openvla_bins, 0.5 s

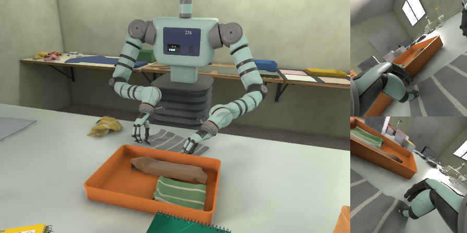R -135 96 964, 10 98 17, -60 20 -78, 24, tips 13 21 105, 18 58 105, 3 58 105. L 45 144 856, -41 89 22, 53 4 85, 22, tips 12 -22 105, 18 -57 105, 3 -56 105. Base. Camera 470, 3 -93 -37

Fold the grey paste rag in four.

112 127 116 119 123 139 77 128 128 128 128 128 128 128 128 128 121 122 117 107 120 134 70 128 128 128 128 128 128 128 128 128 128 128 128
